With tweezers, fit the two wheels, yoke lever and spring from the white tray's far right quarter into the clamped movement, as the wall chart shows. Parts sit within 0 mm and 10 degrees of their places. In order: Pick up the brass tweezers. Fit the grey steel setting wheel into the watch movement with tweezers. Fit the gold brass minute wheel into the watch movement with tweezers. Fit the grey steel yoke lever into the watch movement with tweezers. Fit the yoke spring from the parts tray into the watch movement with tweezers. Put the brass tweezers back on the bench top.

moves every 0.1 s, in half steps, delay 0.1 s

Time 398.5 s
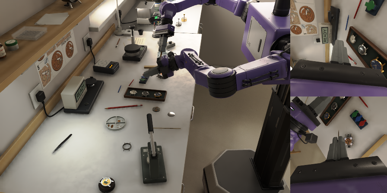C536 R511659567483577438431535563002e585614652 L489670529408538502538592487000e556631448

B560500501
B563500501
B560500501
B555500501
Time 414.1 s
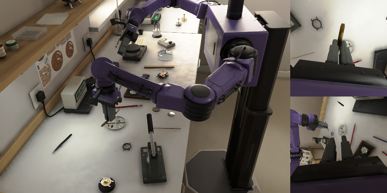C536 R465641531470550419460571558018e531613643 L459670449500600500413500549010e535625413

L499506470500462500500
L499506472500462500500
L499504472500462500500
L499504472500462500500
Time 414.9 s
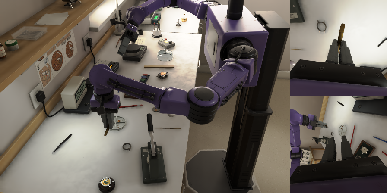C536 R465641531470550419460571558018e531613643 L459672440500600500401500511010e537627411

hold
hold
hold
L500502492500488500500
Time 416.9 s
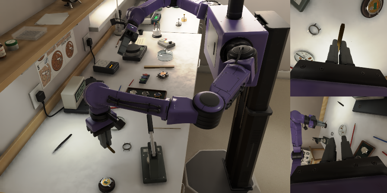C536 R465641531470550419460571558018e531613643 L458677420500600500428500431010e541629409

L499516476500470500500e504514500
L499516480500474500500
L499516482500476500500
L499516484500480500500
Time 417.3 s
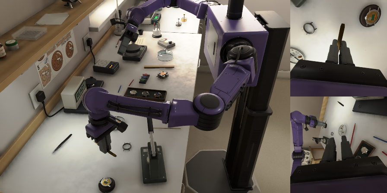C536 R465641531470550419460571558018e531613643 L458679417500600500440500420010e541631409

L500516488500484500500
L500518490500488500500
L500520494500490500500
L500526496
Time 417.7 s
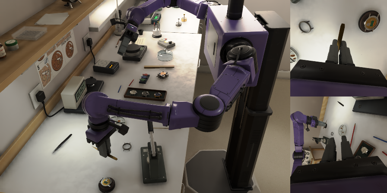C536 R465641531470550419460571558018e531613643 L458682415500600500447500415010e541632409

L500534498
L500544498
L500550500
L500546500
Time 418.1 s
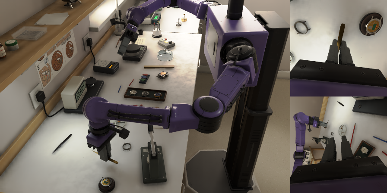C536 R465641531470550419460571558018e531613643 L457686414500600500449500414010e541634409

L500540500
L500528500
L502520500
hold
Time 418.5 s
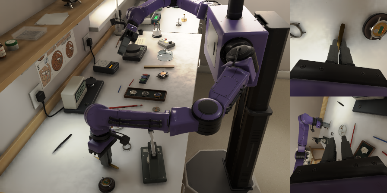C536 R465641531470550419460571558018e531613643 L457693414500600500449500414010e541636410

hold
L500502500
hold
hold
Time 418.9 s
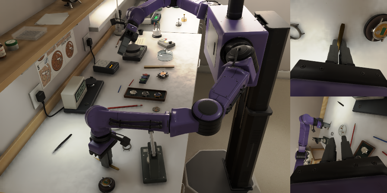C536 R465641531470550419460571558018e531613643 L458694414500600500449500414010e541636410

L500502500500500502524
hold
hold
hold
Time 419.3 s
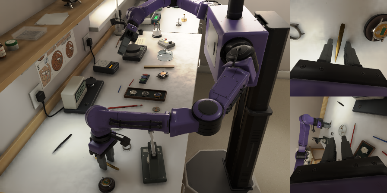C536 R465641531470550419460571558018e531613643 L458694414500600500449500414034e541636409

hold
hold
L500498500
L500482500
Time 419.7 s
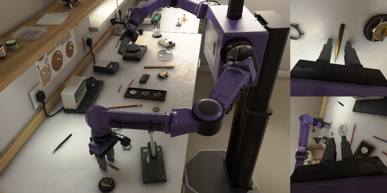C536 R465641531470550419460571558018e531613643 L458694414500600500449500414034e542637409

L500458500
L500420500
L500388502
L500366500
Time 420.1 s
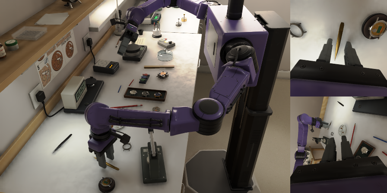C536 R465641531470550419460571558018e531613643 L457687414500600500449500414034e542633409

L500364500
L500398500
L500440500
hold
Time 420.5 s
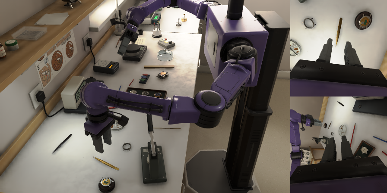C536 R465641531470550419460571558018e531613643 L457668414499600500449500414034e541626408

L500492500
hold
hold
hold
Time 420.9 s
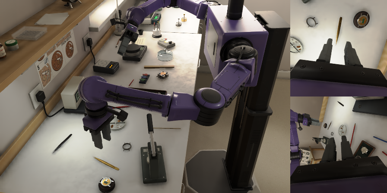C536 R465641531470550419460571558018e531613643 L457667414500600500449500414034e540626409

hold
hold
hold
hold
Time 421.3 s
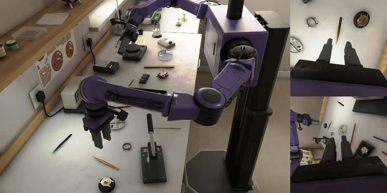C536 R465641531470550419460571558018e531613643 L457667414500600500449500414034e540626409

hold
hold
hold
hold
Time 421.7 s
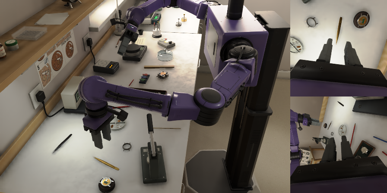C536 R465641531470550419460571558018e531613643 L457667414500600500449500414034e540626409

hold
hold
hold
hold
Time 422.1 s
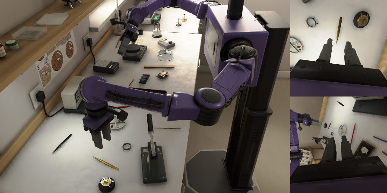C536 R465641531470550419460571558018e531613643 L457667414500600500449500414034e540626409

done
